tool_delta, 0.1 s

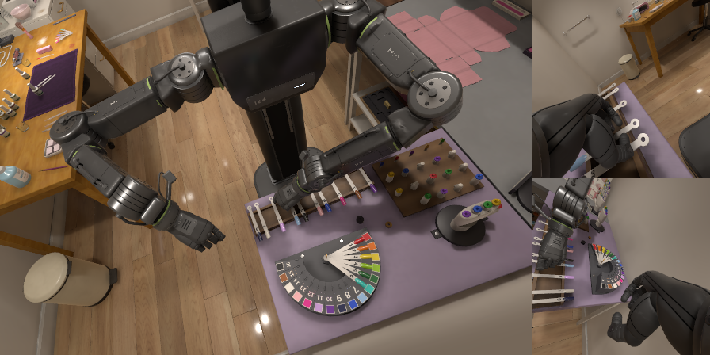R -257 595 190, 0 100 0, 91 0 -41, 10, tips 15 23 91, 15 56 91, 5 37 62, -8 34 55, -18 32 50. L -96 795 358, -6 98 16, 94 0 34, 6, tips 14 -26 90, 15 -53 92, 5 -36 62, -8 -34 56, -18 -33 50. Base. Camera 809, -18 86 48, 98 20 0

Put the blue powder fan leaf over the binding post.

R500500500500500500501t500500500i500500500m499500500r500500500l500500500 L500500500500500500495t500496500i500505500m500500500l499500499 B500500500
